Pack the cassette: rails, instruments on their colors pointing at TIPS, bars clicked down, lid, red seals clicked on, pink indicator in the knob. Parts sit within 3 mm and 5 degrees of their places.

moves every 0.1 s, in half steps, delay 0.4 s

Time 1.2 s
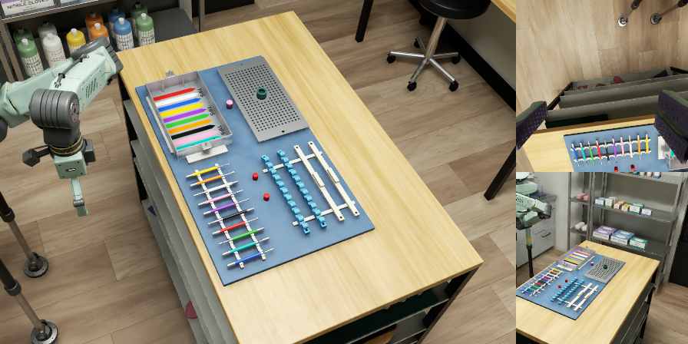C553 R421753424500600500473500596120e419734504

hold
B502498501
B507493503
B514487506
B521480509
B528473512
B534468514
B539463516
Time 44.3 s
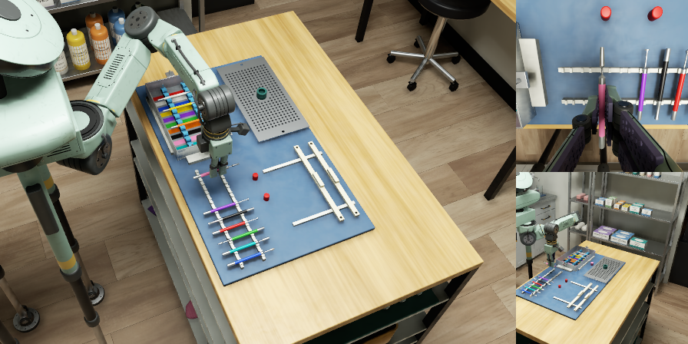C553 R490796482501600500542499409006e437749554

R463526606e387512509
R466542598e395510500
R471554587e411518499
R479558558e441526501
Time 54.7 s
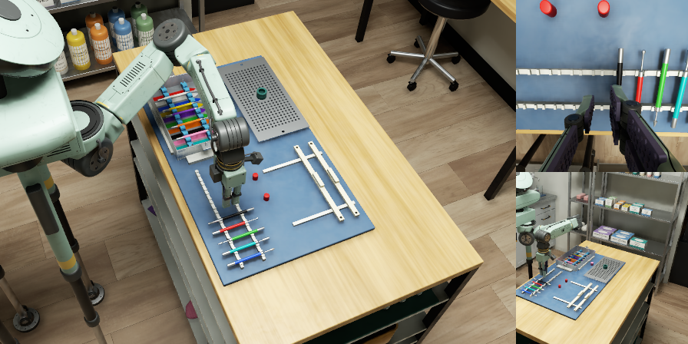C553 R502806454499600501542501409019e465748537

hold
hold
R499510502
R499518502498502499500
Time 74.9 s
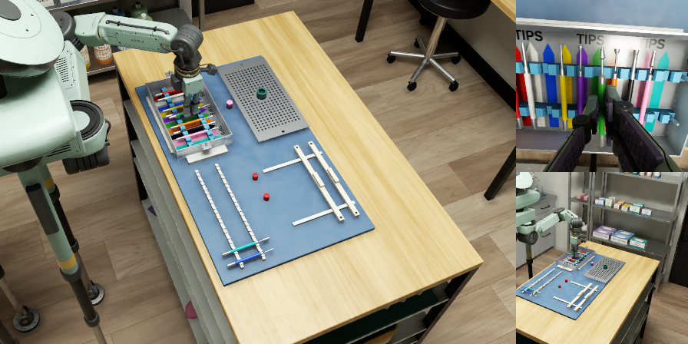C553 R468810539499600500542500409006e381762559

R500502500
hold
R500502500501500498510
R500502500501500498505
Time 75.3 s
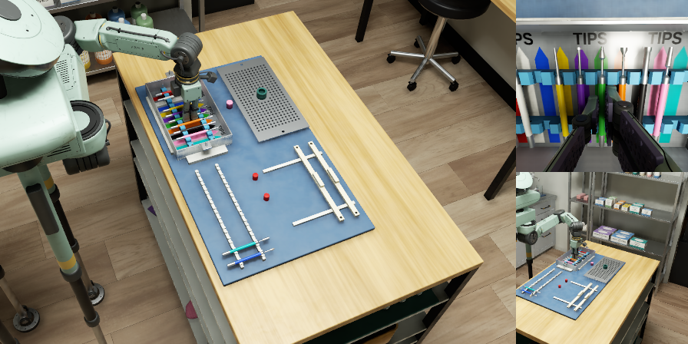C553 R468813539499600500541500409006e381765559

hold
hold
hold
hold
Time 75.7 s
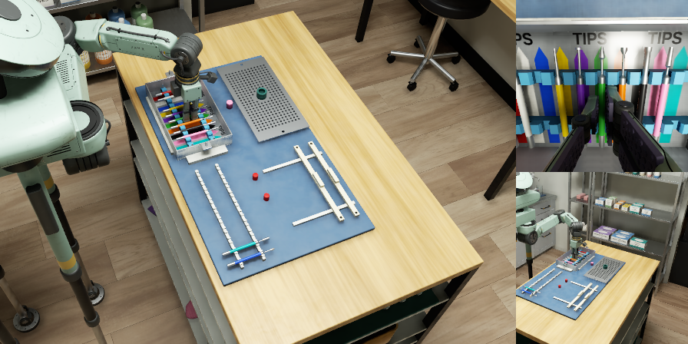C553 R468814539500600500541500409011e381765559

R500486500
R501470498
R506444487e514466497
R513424470e524452497
R523420445e543444498
R531436420e560444498
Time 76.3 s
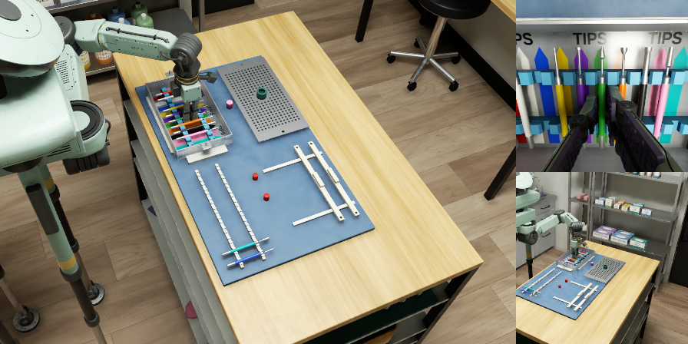C553 R468812539500600500541500409011e381764559

R540456404e573444497
R544472394e584446495
R543486391e588452493
R545494390498500499508e599470493
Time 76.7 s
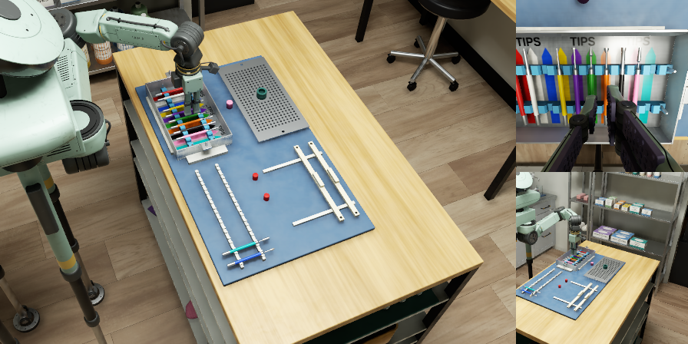C553 R471798531500600501541501409011e389753558

R543500391e614496496
R546502391e625506492
R546504391e629508482
R545504393e625506470
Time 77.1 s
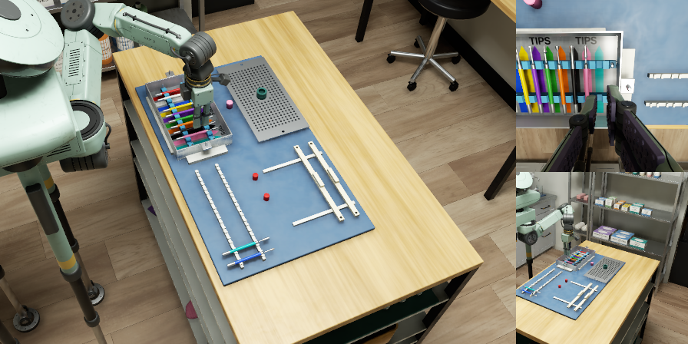C553 R480792510500600501541501409012e407743557

R543506391e621500459
R543508391e623510452
R543510391
R545512393
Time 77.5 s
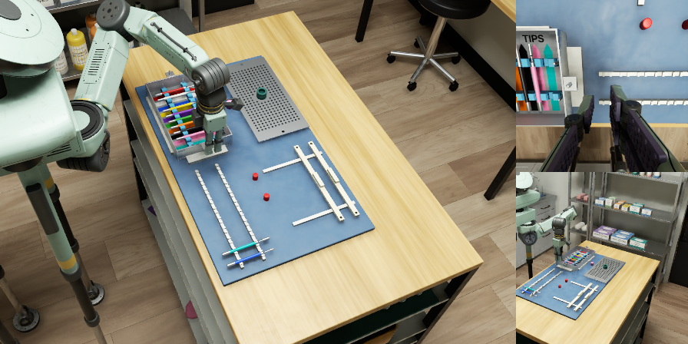C553 R490793485500600501541501409019e433744553

R545514393498498499500e606514427
R544518394e599522423
R543524396e586514418
R542530398e572504416
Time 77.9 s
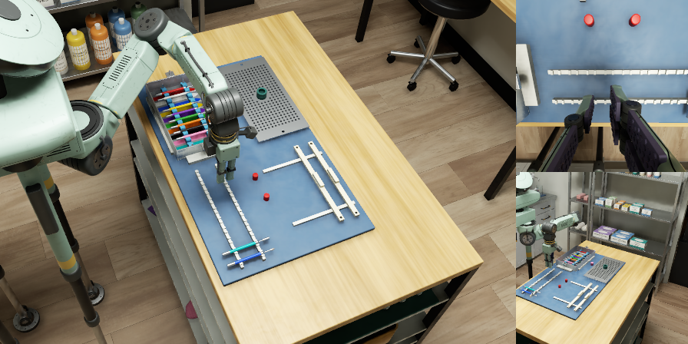C553 R498794465499600501541501409019e457744541

R538540410e560508424
R531550427e548516438
R521548456e531520463
R510536478e516516484
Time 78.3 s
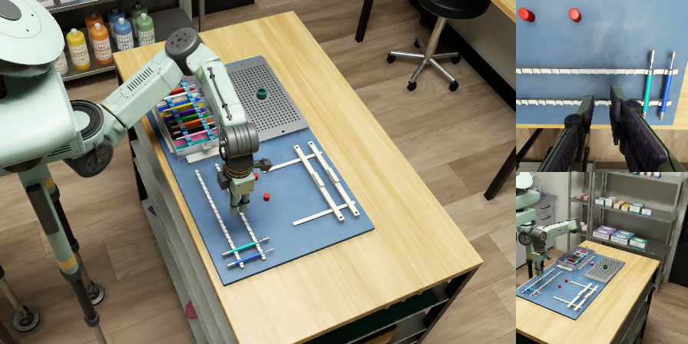C553 R507798443499600500542501409019e476747524

R505520496
R502506501
hold
hold
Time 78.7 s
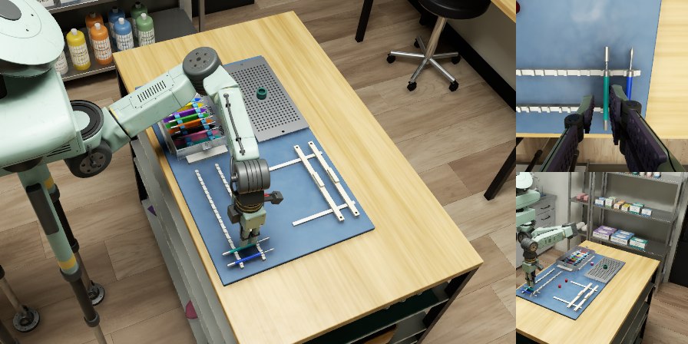C553 R512808430499600501542501409019e483750515

R499510502
R499520502
R500526500
R500524500500502500480
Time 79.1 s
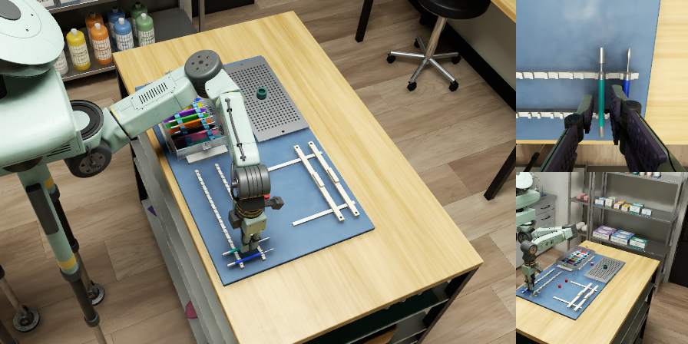C553 R512809430500600500542500409019e483751515

R500516500
R500508500500500500500
hold
hold
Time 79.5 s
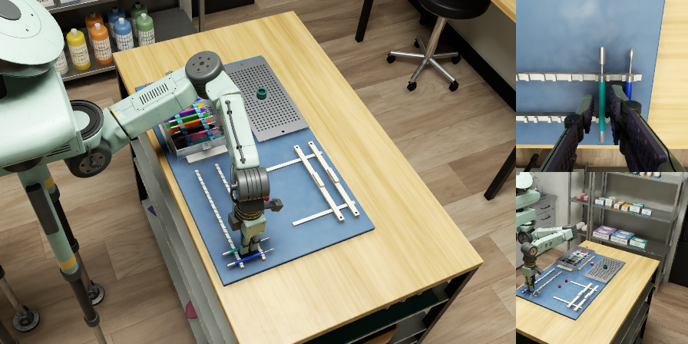C553 R512813430500600500542500409019e484753516

hold
hold
hold
R500488500
